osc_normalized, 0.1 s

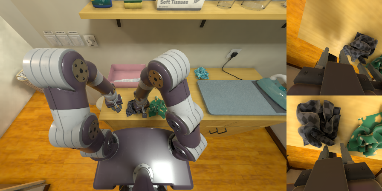R 294 12 930, 0 -1 -100, 38 -92 0, 40. L 302 184 963, 0 0 -100, 35 -94 0, 36. Base. Head 0 57. Camera 11 1 1581, 54 0 -84, 0 -100 0

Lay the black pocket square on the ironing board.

[0.001, 0.001, -0.042, 0.000, 0.000, 0.000, 0.15, 0.000, 0.000, 0.000, 0.000, 0.000, 0.000, 0.22, 0.000, 0.000, 0.000, 0.000, 0.000]
